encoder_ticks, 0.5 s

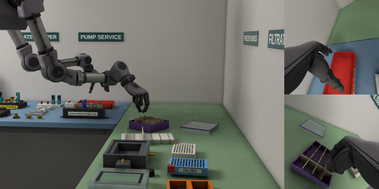R joints 13 -2 73 -43 -73 83, 522 -363 942, 10 -7 -99, 28 -95 9, 11, tips 14 32 124, 21 57 125, 5 59 125, -12 41 58, -27 39 53. L joints 17 -8 79 -9 -60 2, 587 209 957, 0 0 -100, -100 0 0, 96, tips 15 12 123, 26 -105 124, 5 -106 125, -16 -106 122, -40 -102 103. Torso joints 639. Base. Camera -434 -1781 1290, 55 82 -16, 83 -56 0
2200,2026,2878,1557,1216,2992,11,14,32,124,21,57,125,5,59,125,-12,41,58,-27,39,53,2246,1955,2948,1947,1370,2068,96,15,12,123,26,-105,124,5,-106,125,-16,-106,122,-40,-102,103,639,0,0,2048

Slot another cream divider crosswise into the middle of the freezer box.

2016,2237,3069,1829,1350,2760,13,15,33,124,22,62,125,5,60,125,-11,40,66,-27,38,59,2246,1955,2947,1946,1370,2068,96,15,12,123,26,-105,124,5,-106,125,-16,-106,122,-40,-102,103,639,0,0,2048
